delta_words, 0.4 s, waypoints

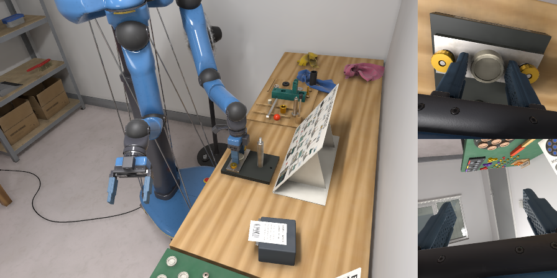R -297 679 620, -6 42 -90, 100 0 -7, 94. L 36 892 1013, -1 100 1, 41 -1 91, 52. Base. Camera 1717, -6 61 79, 100 10 0

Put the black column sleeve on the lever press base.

R up 3 L left 1 up 44 near 1 tipaway 0 B500500500
